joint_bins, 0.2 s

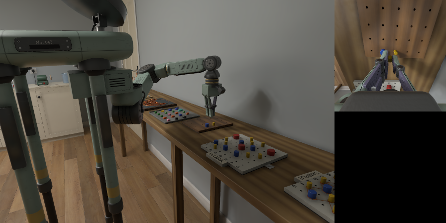R joints -57 107 74 114 68 97 31, 644 -25 85, 0 0 -100, 100 -2 0, 9. Torso joints 582. Base. Camera 6 -788 383, 44 86 -28, 88 -46 -4

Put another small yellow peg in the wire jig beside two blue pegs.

139 133 125 137 121 124 107 0 128 128 128 128
